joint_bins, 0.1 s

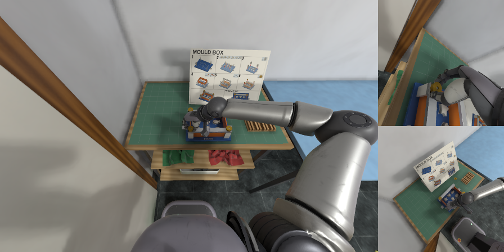R joints 109 46 65 115 -88 -39 8, 457 -10 865, 0 -1 -100, 50 87 -1, 18, tips 12 23 104, 21 53 105, 8 55 105, -8 35 48. Torso joints 687. Base. Head 0 54. Camera 122 -1 1350, 58 0 -81, 0 -100 0

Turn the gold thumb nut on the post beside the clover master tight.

129 123 128 135 102 109 183 11 128 128 128 128 128 128 128 128 128 128 128 128 128 128 128 128 128 128
